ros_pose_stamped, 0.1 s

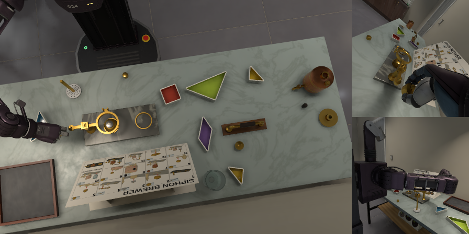R 548 -156 149, 0 0 -100, 29 96 0, 19, tips 13 24 104, 20 55 105, 5 57 104, -9 36 47, -18 35 43. Base. Camera 759 234 1266, -17 3 -98, 16 99 0
pose: {position: {x: 0.5478, y: -0.1562, z: 0.1493}, orientation: {x: -0.147, y: -0.989, z: 0.002, w: 0.001}}
gripper: {position: 0.0190}
thumb: {thumb_x: 0.0126, thumb_y: 0.0242, thumb_z: 0.1040}
index: {index_x: 0.0200, index_y: 0.0547, index_z: 0.1050}
middle: {middle_x: 0.0046, middle_y: 0.0568, middle_z: 0.1043}
ring: {ring_x: -0.0089, ring_y: 0.0360, ring_z: 0.0469}
little: {little_x: -0.0184, little_y: 0.0353, little_z: 0.0428}
base: {forward: 0.0000, left: 0.0000, turn_left: 0.000}

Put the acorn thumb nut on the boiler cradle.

pose: {position: {x: 0.5394, y: -0.1099, z: 0.1586}, orientation: {x: -0.065, y: -0.998, z: 0.002, w: 0.002}}
gripper: {position: 0.0040}
thumb: {thumb_x: 0.0146, thumb_y: 0.0421, thumb_z: 0.0983}
index: {index_x: 0.0192, index_y: 0.0463, index_z: 0.1029}
middle: {middle_x: 0.0045, middle_y: 0.0484, middle_z: 0.1009}
ring: {ring_x: -0.0090, ring_y: 0.0361, ring_z: 0.0466}
little: {little_x: -0.0181, little_y: 0.0353, little_z: 0.0429}
base: {forward: 0.0000, left: -0.0001, turn_left: 0.000}
